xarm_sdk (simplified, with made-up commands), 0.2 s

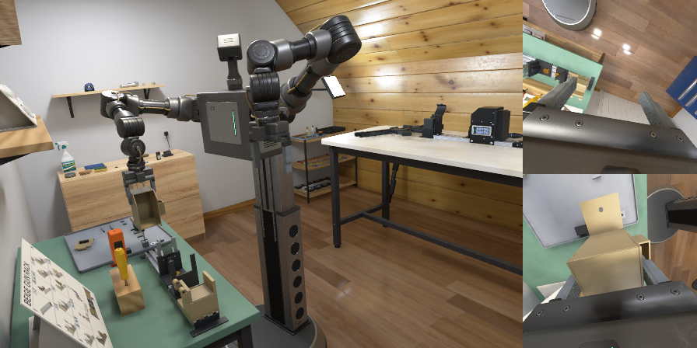R 465 -149 1088, 1 0 -100, -99 15 -1, 84. L 354 512 1282, 0 0 -100, 0 100 0, 110. Base. Camera 995 1217 1527, -62 -73 -27, -74 67 -9
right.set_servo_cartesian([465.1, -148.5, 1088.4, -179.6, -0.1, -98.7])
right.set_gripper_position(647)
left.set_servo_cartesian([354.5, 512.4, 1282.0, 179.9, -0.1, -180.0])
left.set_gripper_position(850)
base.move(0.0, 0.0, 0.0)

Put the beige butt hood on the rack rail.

right.set_servo_cartesian([452.7, -87.8, 1092.3, -179.6, -0.1, -99.2])
right.set_gripper_position(552)
left.set_servo_cartesian([353.0, 512.8, 1281.8, 180.0, 0.0, -180.0])
